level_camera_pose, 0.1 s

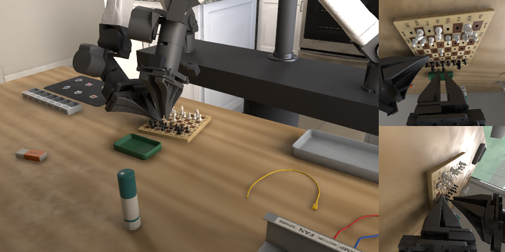R -86 361 784, 55 51 -66, 48 -84 -25, 0. L -65 336 747, -23 86 -46, 90 1 -44, 10. Camera 1159, -1 44 90, 100 3 0
R478590446555551434548416475000 L484584437477586454590501456010

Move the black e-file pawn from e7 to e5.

L484587437477586454590500456010
